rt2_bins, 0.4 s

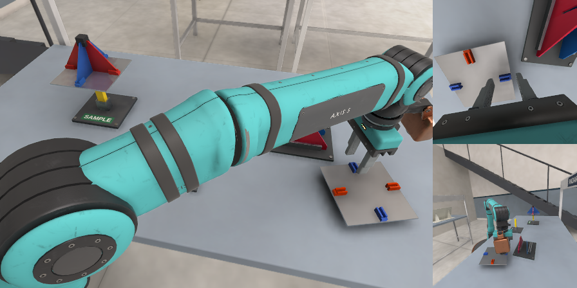R 315 -807 62, 0 -2 -100, 100 -8 0, 47. Base. Camera -31 -393 557, 67 -16 -72, -22 -98 1

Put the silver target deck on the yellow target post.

0 129 127 129 129 128 126 146 128 128 128
